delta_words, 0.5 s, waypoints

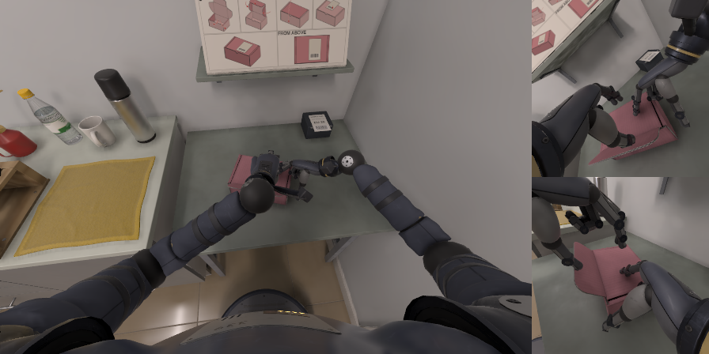R 72 577 385, -50 82 -29, -63 -11 77, 96, tips 15 -12 123, 23 104 125, 6 108 125, -10 40 66, -21 39 60. L 18 501 372, 4 94 34, -13 34 -93, 72, tips 15 -3 124, 24 -91 125, 6 -91 125, -10 -40 66, -21 -39 59. Base. Head -3 54. Camera 671, 0 81 59, 100 0 0

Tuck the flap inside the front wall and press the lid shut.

R right 1 up 6 away 6 cw 2t500500500i500501500m500499501r500500500l500500500 L right 11 down 42 near 10 tipaway 2 open 6t500503500i500499500m500498500r500500499l500500500 B500500500 E499500
